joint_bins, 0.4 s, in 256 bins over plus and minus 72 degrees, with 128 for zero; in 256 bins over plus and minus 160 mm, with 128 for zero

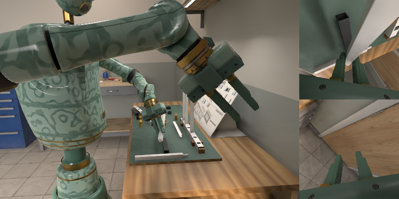R joints 48 86 -35 104 -130 72 113, 510 -520 340, 67 -11 -73, 66 -36 66, 28. L joints 59 34 -88 112 60 -57 162, 398 0 88, 25 -55 -80, 82 -31 48, 15. Torso joints 415. Base. Camera 319 -891 455, 4 97 -23, 100 -5 -3

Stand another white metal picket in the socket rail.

128 128 128 128 128 128 128 65 141 118 119 122 115 104 107 0 128 128 128 128
